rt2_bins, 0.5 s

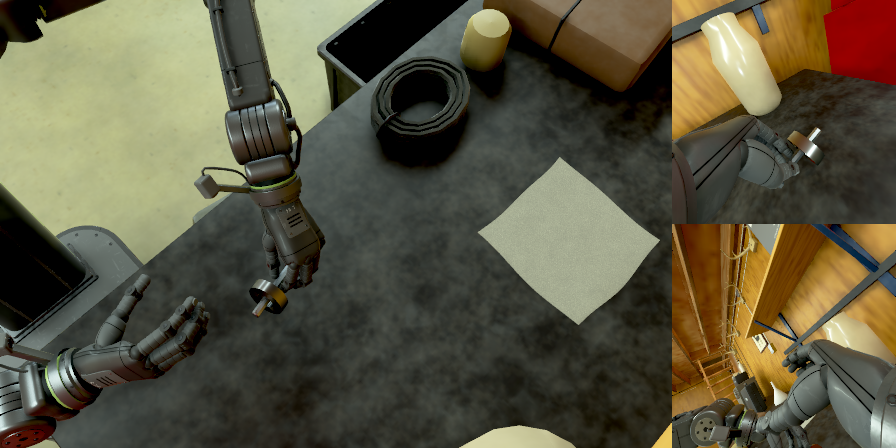R 470 188 256, -27 96 2, 88 23 42, 69, tips 13 -2 105, 17 80 106, 4 80 106, -11 81 102, -23 79 90. L 492 319 105, 4 -32 -95, -99 7 -7, 7, tips 16 -31 104, 18 -53 107, 3 -49 105, -11 -44 103, -15 -31 83. Camera 748 170 919, -29 28 -91, 70 72 0

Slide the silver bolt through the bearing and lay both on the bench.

0 128 128 128 128 128 128 35 128 128 128 128 128 128 128 128 128 128 128 128 128 128 128 134 128 85 116 124 129 255 128 128 128 128 128 128 128 128 128 128 128 128 128 128 128
